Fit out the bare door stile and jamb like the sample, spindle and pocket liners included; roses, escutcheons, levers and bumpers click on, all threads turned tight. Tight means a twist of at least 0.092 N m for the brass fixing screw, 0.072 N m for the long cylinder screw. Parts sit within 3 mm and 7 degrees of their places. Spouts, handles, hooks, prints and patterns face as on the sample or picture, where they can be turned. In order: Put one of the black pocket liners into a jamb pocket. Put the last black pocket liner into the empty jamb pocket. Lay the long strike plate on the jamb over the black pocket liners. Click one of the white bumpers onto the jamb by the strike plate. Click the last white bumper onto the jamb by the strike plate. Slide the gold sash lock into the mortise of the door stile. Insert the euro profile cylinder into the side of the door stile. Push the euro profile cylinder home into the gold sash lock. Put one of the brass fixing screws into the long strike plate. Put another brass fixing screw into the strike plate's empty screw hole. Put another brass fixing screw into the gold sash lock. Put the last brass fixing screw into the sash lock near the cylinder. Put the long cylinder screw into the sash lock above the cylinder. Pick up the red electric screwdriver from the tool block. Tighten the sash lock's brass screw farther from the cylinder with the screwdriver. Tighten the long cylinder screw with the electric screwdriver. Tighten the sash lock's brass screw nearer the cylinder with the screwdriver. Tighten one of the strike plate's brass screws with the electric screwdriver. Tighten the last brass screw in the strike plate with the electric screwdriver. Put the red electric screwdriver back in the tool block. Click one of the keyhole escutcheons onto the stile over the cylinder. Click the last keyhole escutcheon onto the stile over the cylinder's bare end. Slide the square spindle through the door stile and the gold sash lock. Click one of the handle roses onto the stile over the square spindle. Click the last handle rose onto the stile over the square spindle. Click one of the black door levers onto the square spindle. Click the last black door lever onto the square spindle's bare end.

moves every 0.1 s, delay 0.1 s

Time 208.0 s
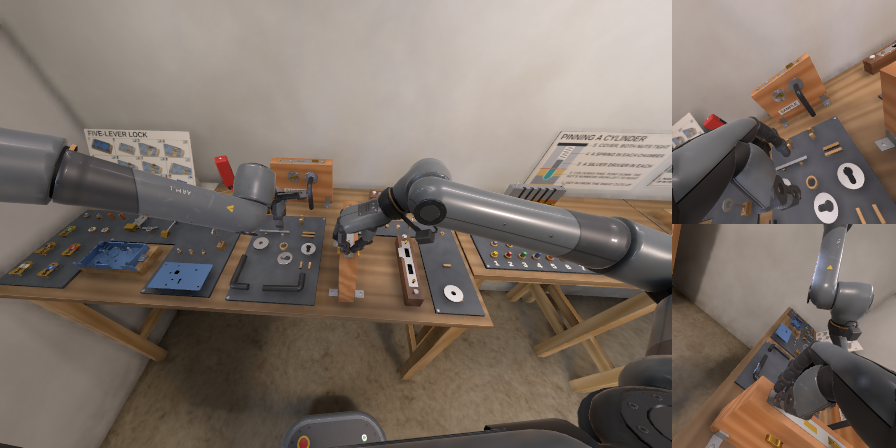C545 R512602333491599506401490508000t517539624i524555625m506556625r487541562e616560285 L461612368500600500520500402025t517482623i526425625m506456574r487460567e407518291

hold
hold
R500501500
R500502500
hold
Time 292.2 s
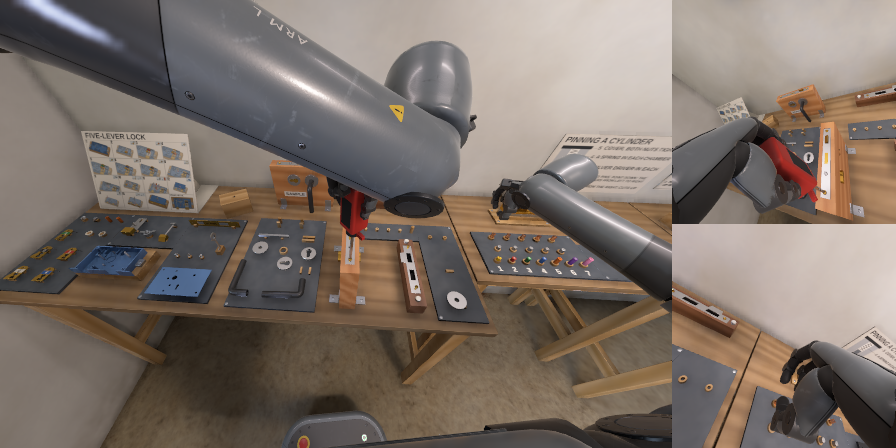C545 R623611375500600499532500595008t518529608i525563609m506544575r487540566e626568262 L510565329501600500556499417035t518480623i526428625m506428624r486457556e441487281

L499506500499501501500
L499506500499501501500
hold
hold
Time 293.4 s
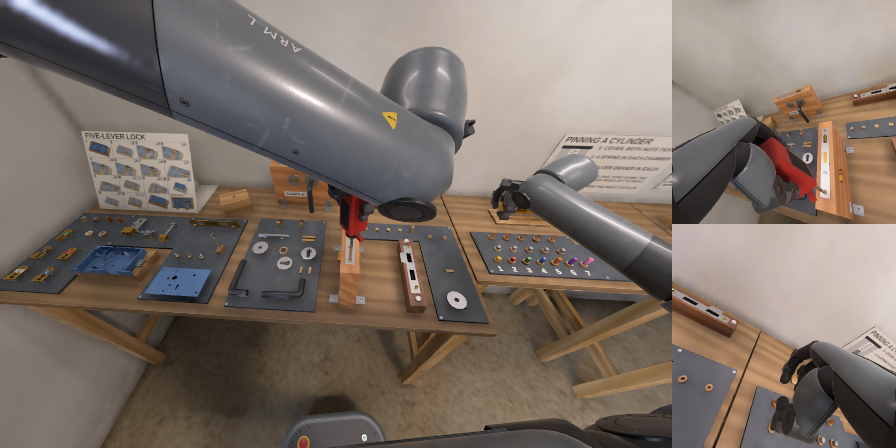C545 R623611375500600499532500595008t518529608i525563609m506544575r487540566e625568262 L510565329501600500554499416035t516479623i526428625m506428624r486457556e440488281

hold
L500506500499501500500
hold
hold
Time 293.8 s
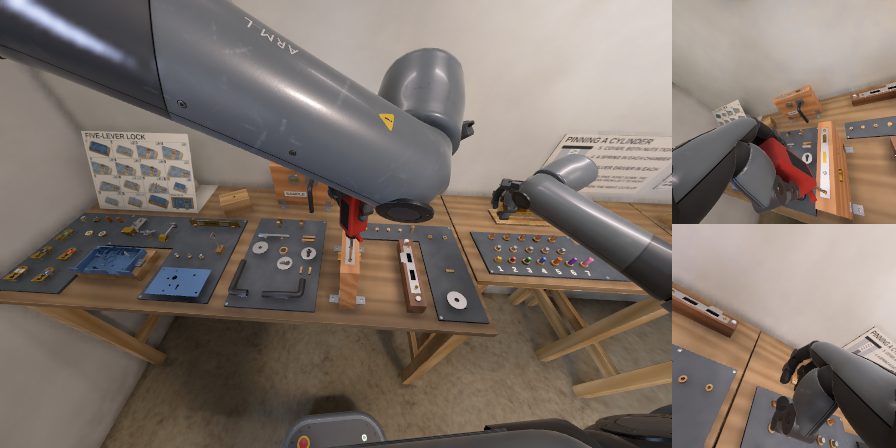C545 R623611375500600499532500595008t518529608i525563609m506544575r487540566e626568262 L510566329502600500553499415035t516479623i526428625m506428624r486457556e440488281

L499506500499501501500
hold
L499505500499501500500
L499506500
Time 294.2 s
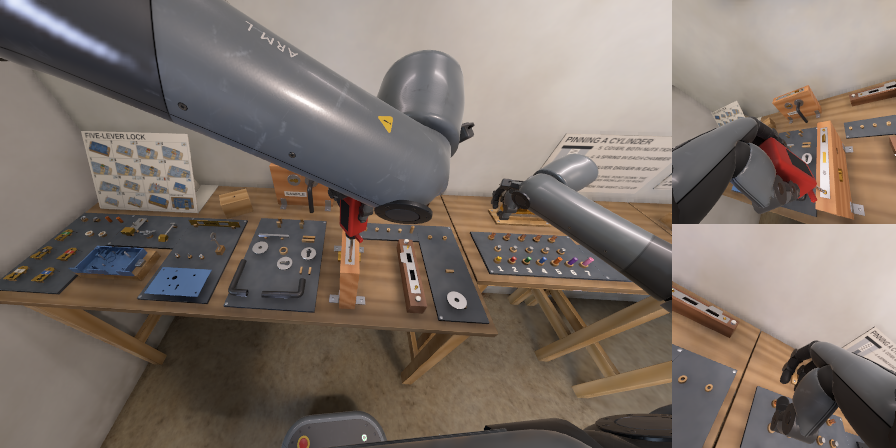C545 R623611375500600499532500595008t518529608i525563609m506544575r487540566e626568262 L510566329501600500552499415035t516479623i526428625m506428624r486457556e440488281

Lt507453479
hold
L500506500499501500500
hold
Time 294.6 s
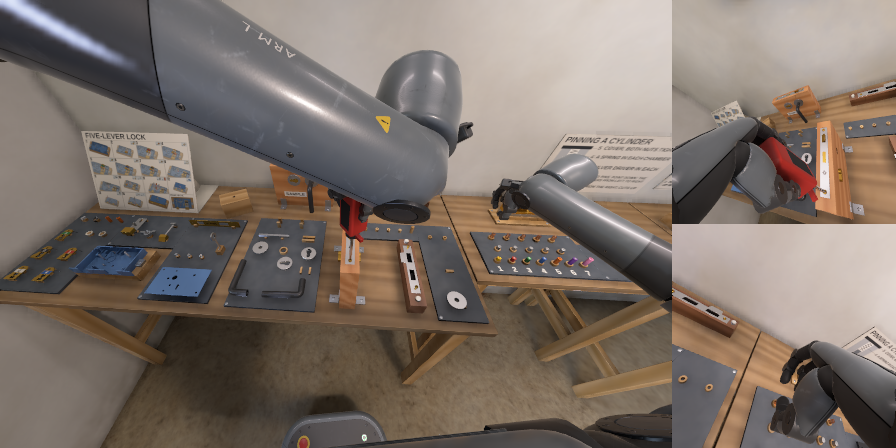C545 R623611375500600500532500595008t518529608i525563609m506544575r487540566e626568262 L510566329501600500552499415035t519480623i526427625m506429624r486457556e440488281

L500499501500500500500
Lt499453479m500519493
Lt496452479i498527491m500518493
L501500501
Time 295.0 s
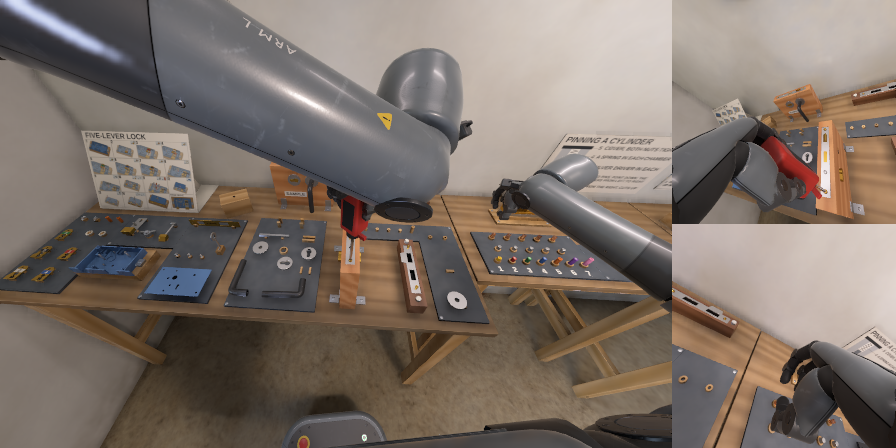C545 R623611375500600499532500595008t518529608i525563609m506544575r487540566e626567262 L510566329502600499554499416034t525480624i526427625m506431624r486457556e440488281

hold
L501500500500500500500t495452479
L501500500500495500500
L500500500500490500500
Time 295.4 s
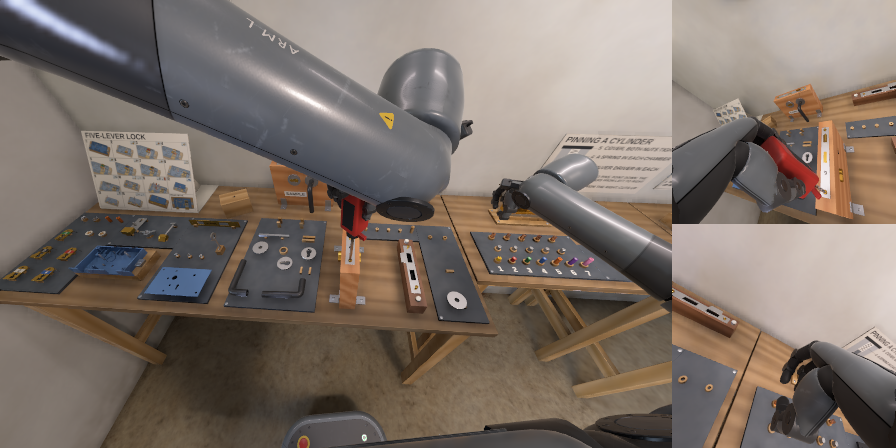C545 R623611375500600499532500595008t518529608i525563609m506544575r487540566e626567262 L510566329502600499555498416034t524480624i526427625m506431624r486457556e441488281

L500500500500487500500
L499500500500489500500
L499500500500494500500t500453479i498526492m500522491
hold
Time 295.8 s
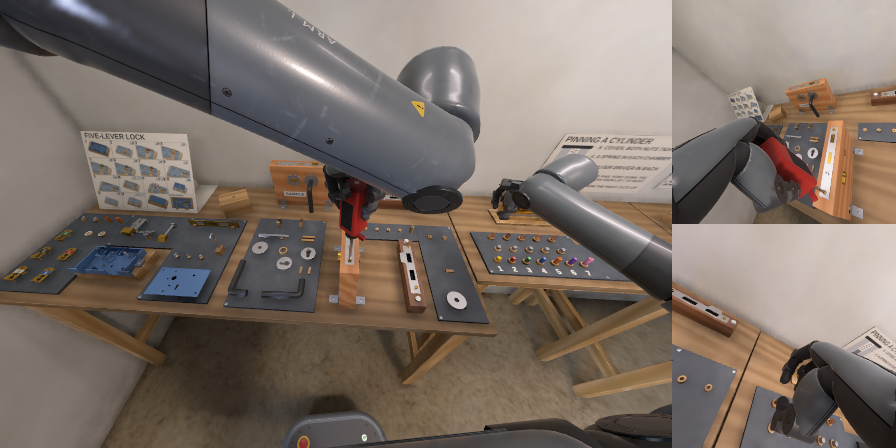C545 R623611375500600499532500595008t518529608i525563609m506544575r487540566e625567262 L510566329501600499569499427035t517479623i526427625m506428625r486457556e445488282

L499500499
hold
hold
L500500499500498500500
L500500499500494500500
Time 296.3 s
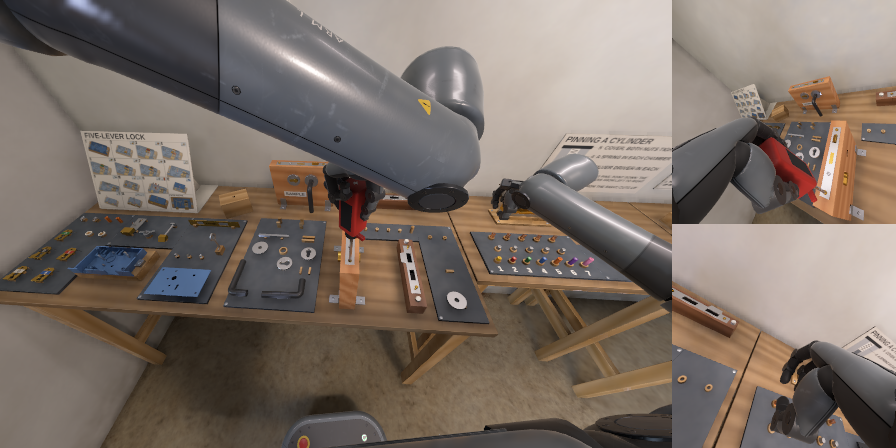C545 R623611375500600499532500595008t518529608i525563609m506544575r487540566e625567262 L510566329501600499570499429035t515479623i526427625m506428625r486457556e446488282

L500500500500492500500
L500500500500493500500t506454480m500524490
L499500499500496500500
L499500499
